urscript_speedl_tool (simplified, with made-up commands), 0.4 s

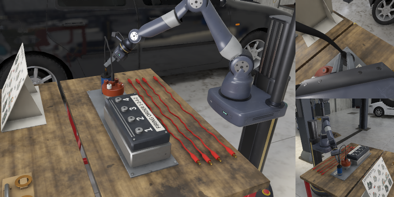R -196 594 1437, -70 71 6, 9 0 100, 15. Base. Camera 779, 2 49 87, 100 -3 0

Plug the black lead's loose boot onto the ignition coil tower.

speedl(in_tool([-0.038, -0.002, 0.036, -0.01, -0.03, -0.01]), a=5)
rq_move(255)
set_base([0.000, 0.000, 0.000])
